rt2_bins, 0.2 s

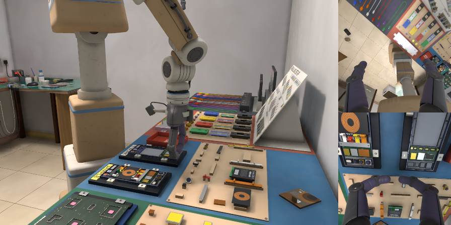R 138 -439 843, 0 0 -100, 68 74 0, 16, tips 0 -17 130, 0 16 131. L 397 99 1287, 0 0 -100, 0 -100 0, 126, tips 0 75 146, 0 -74 147. Base. Camera -168 -1044 1145, 41 88 -26, 91 -42 0

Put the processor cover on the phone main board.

0 130 93 128 128 128 130 223 128 128 128 128 128 128 128 128 128 128 128 128 0 128 128 128 128 128 128 128 128 128
